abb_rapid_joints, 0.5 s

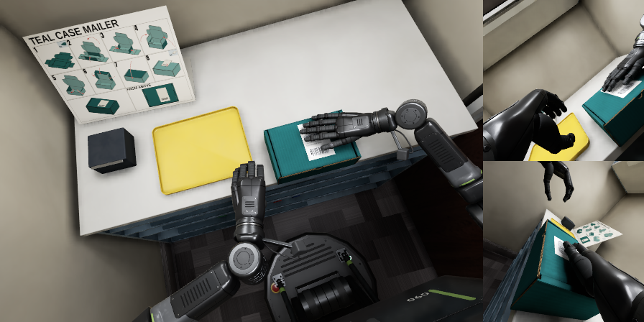R joints 16 28 -15 94 78 -67 -57, 450 -143 886, 14 32 -94, 35 87 35, 29, tips 55 104 75, 27 143 97, 2 153 103, -18 145 98, -40 122 86. L joints 39 59 -74 140 164 59 -102, 393 116 1009, 54 -21 -82, -76 29 -57, 44, tips 15 -17 124, 21 -76 125, 4 -76 125, -12 -77 122, -27 -79 109. Torso joints 378. Base. Camera 209 154 1704, 34 -2 -94, -35 -93 -10
T_ROB_R: MoveAbsJ [16.0,28.2,-15.0,94.3,77.9,-66.7,-57.4], vmax, fine, tool0;
T_ROB_R: g_MoveTo 28.9;
T_ROB_R: Set_thumb [55.3,103.8,74.6];
T_ROB_R: Set_index [26.5,142.6,96.8];
T_ROB_R: Set_middle [1.6,152.7,102.9];
T_ROB_R: Set_ring [-17.9,144.8,97.8];
T_ROB_R: Set_little [-39.8,122.4,85.5];
T_ROB_L: MoveAbsJ [39.4,58.5,-74.3,140.0,163.6,58.5,-102.2], vmax, fine, tool0;
T_ROB_L: g_MoveTo 43.7;
T_ROB_L: Set_thumb [14.8,-17.4,124.4];
T_ROB_L: Set_index [21.0,-76.1,125.3];
T_ROB_L: Set_middle [3.8,-76.0,125.3];
T_ROB_L: Set_ring [-12.4,-77.0,121.6];
T_ROB_L: Set_little [-27.3,-79.0,109.1];
Set_torso [378.5];
Set_base [0.0,0.0,0.0];

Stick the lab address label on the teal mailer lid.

T_ROB_R: MoveAbsJ [16.9,28.0,-15.3,91.2,78.4,-66.8,-59.7], vmax, fine, tool0;
T_ROB_R: g_MoveTo 28.3;
T_ROB_R: Set_thumb [55.2,103.8,74.6];
T_ROB_R: Set_index [26.6,143.8,96.8];
T_ROB_R: Set_middle [5.8,150.9,105.1];
T_ROB_R: Set_ring [-17.9,145.2,96.3];
T_ROB_R: Set_little [-39.9,122.2,85.6];
T_ROB_L: MoveAbsJ [39.4,58.5,-74.3,139.9,163.7,58.5,-102.2], vmax, fine, tool0;
T_ROB_L: g_MoveTo 43.9;
T_ROB_L: Set_thumb [14.9,-17.1,124.4];
T_ROB_L: Set_middle [3.8,-76.1,125.3];
T_ROB_L: Set_ring [-12.4,-77.3,121.6];
T_ROB_L: Set_little [-27.3,-79.3,109.1];
